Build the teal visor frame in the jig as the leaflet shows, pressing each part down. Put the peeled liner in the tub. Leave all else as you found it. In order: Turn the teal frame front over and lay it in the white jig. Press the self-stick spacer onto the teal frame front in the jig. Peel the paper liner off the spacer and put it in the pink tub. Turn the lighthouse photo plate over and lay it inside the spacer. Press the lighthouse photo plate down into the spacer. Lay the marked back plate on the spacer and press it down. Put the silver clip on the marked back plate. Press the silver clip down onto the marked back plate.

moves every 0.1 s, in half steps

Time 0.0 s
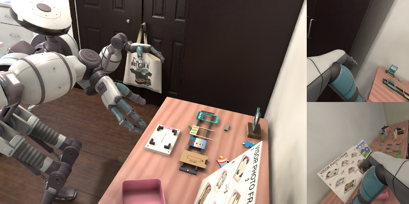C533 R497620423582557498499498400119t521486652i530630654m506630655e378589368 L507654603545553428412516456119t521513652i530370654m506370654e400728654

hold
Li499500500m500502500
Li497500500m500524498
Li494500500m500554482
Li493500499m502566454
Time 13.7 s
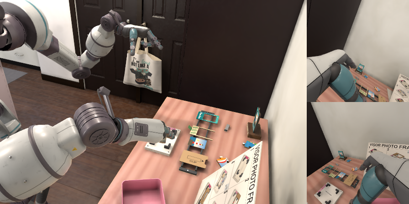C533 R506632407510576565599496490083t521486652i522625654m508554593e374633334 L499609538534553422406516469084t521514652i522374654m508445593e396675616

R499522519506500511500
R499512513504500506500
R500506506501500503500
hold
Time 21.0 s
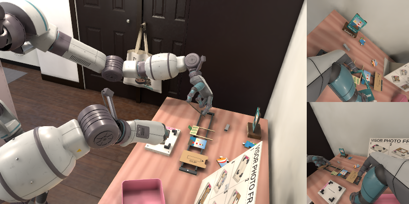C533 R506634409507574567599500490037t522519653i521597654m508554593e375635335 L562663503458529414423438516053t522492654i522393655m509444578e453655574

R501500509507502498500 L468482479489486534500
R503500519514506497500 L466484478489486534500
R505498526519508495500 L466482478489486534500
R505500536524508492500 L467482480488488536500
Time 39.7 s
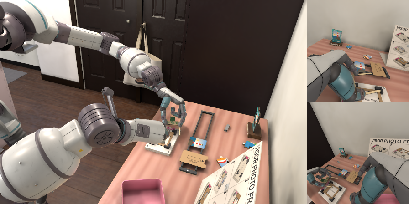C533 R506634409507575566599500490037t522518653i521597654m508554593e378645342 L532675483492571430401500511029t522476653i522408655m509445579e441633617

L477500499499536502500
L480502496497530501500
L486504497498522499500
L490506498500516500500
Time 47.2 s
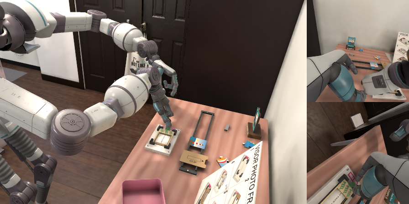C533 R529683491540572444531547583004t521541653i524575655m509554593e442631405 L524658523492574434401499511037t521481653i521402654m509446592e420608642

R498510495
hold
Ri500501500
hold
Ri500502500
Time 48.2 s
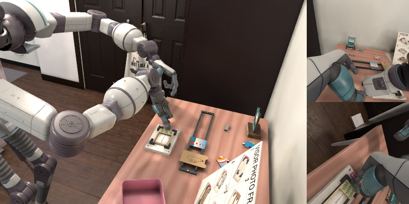C533 R529684491540572444531547583000t521546653i524570655m509554593e442632405 L524658523492574434401499511037t521481653i521402654m509446592e420608642

Rt500504500i500496500
Rt500500499
Rt501504498i501497498m500500499
R502502501t501509497i501492497m500499496
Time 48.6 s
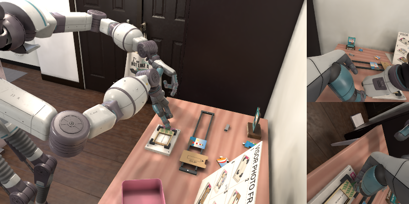C533 R528684491540572444531547582000t521547653i525566655m509554593e442632405 L524658523492574434401499511037t521481653i521402654m509446592e420608642

Rt501512496i501491496
R500500500m500500496
R500500500i502490496m500500496
Rt502512496i502489496m500500496
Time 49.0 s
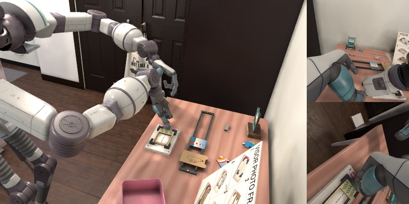C533 R529684490540572444531547582000t521549652i525565654m509554587e442632405 L524658523492574434401499511037t521481653i521402654m509446592e420608642

Rm500500496
Rm500500496
Rt502513496m500500496
R500498500i502488495m500500496
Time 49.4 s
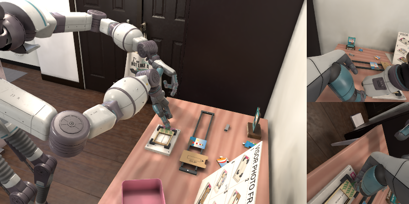C533 R529685491540572444531547582000t521549652i525565654m509554582e442632405 L524658523492574434401499511037t521481653i521402654m509446592e420608642

R500496500t502514495m500501497
R500494500t502515495i502487495
R499490502m500502499
R501482503e505486498
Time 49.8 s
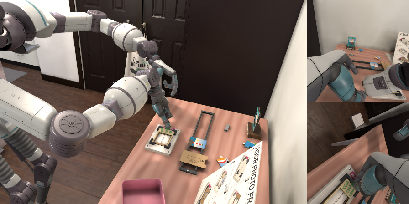C533 R529683490540572444531547582000t521550652i525565654m509555579e442632405 L524658523492574434401499511037t521481653i521402654m509446592e420608642

R501474503e506482496
R500464500e507480494
R499456497e505478493
R498440493
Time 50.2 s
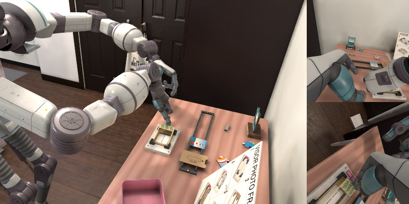C533 R529676491540572444531547583000t521551652i525565654m509556579e443628404 L524658523492574434401499511037t521481653i521402654m509446592e420608642

R497430490
R494428487
R495432485
R496448488
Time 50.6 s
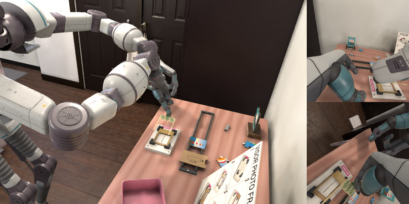C533 R528662488540572444531547583000t521551652i525565654m509556579e444621401 L524658523492574433401499511037t521481653i521402654m509446592e420608642

R499466491
R499482497
hold
hold
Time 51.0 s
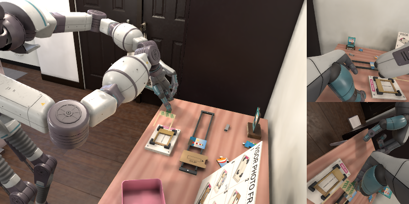C533 R527657487540572444531547583000t521551652i525565654m509556579e445619400 L524658523492574434401499511037t521481653i521402654m509446592e420608642

hold
R497500490502498501500
R492498476503496499500
R487498456505494498500e478502446 L500500500
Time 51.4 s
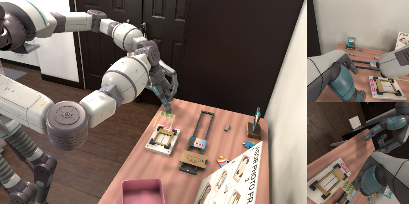C533 R527657485541573445530546583000t521551652i525565654m509556579e444619397 L524658523492574433401499511037t521481653i521402654m509446592e420608642

R483496440507492498500e468504427
R476494420510490497500e454508409
R470494407512490496500e440512397
R468490395512488496500
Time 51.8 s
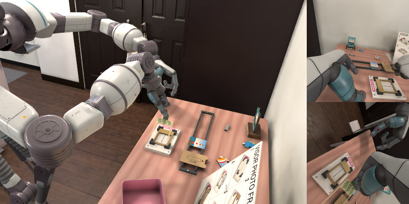C533 R522656470546575452526540588000t521551652i525565654m509556579e435621379 L524658523492574433401499511037t521481653i521402654m509446592e420608642

R465492392514486497500
R466492390514486497500
R468492391514488497500
R468492391512488496500
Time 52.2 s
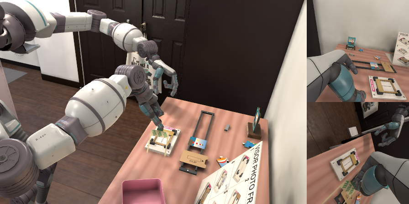C533 R516654448552578465518530594000t521551652i525565654m509556579e417623357 L524658523492574433401499511037t521481653i521402654m509446592e420608642

R466492390512486496500e401492412
R466492390512486496500e399488417
R469492389514486497500e397488427
R468492391514486497500e398490436
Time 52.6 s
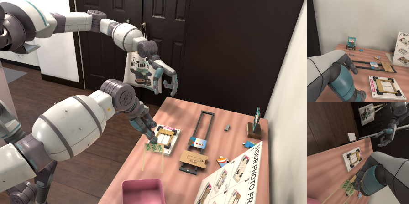C533 R509652426558578478509521597000t521551652i525565654m509556579e396621340 L524658523492574433401499511037t521481653i521402654m509446592e420608642

R470492391514488497500e402486444
R469498398512488496500
R473498404510488495500
R478502420510490497500
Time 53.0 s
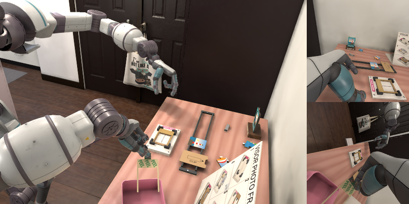C533 R503651405562578490500513599000t521551652i525565654m509556579e377619330 L524658523492574433401499511037t521481653i521402654m509446592e420608642

R484504438507492498500
R490506460504496500500
R494508476502498501500
R497506490
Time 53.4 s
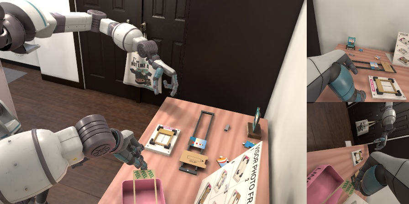C533 R500652395563578496496508600000t521551652i525565654m509556579e370619327 L524658523492574434401499511037t521481653i521402654m509446592e420608642

hold
R500502500500500500500
hold
hold
R500510500
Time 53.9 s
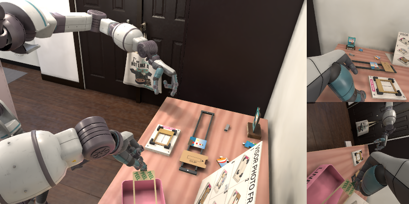C533 R500653395563578496496508600000t521551652i525565654m509556579e369619327 L524658523492574434401499511037t521481653i521402654m509446592e420608642

R500524500
R501542498
R501550498e493510502
R501554498
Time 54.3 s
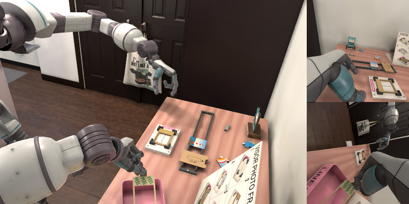C533 R500660395563578496496508600000t521551652i525565654m509556579e369621328 L524658523492574434401499511037t521481653i521402654m509446592e420608642

R499552497
R498554499
R500546500
R499536502
